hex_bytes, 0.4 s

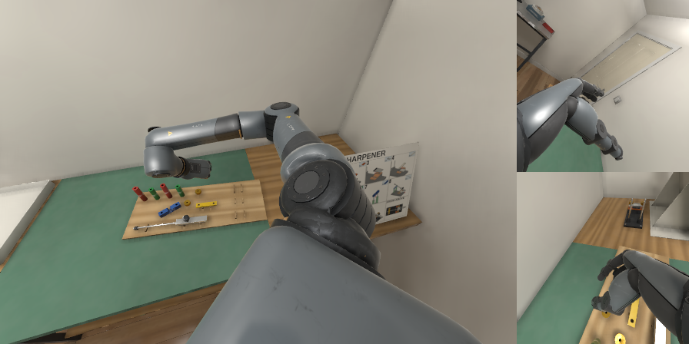R -236 497 465, -36 79 50, 93 27 24, 19, tips 17 21 123, 26 71 125, 6 44 75, -13 40 67. L -516 130 -71, -26 2 97, 96 -11 26, 96, tips 17 13 122, 29 -106 123, 6 -107 125, -18 -107 121. Base. Head -57 48. Camera 1478, 0 74 67, 100 0 0

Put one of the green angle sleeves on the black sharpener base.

5E24B890A87382C52DCC4800800800800800800800800800800800800800800800800800800000800800800800800800800800800800800800800800800800800
